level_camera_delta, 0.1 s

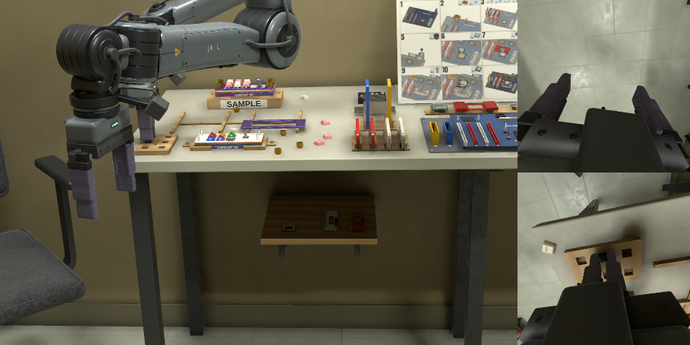R -279 584 1853, 0 100 0, 10 0 99, 12. L -236 447 1134, 0 100 0, 37 0 93, 94. Base. Camera 616, -2 35 94, 100 5 0

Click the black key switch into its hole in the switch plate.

R500502499500500500500 L500500500 B500500500
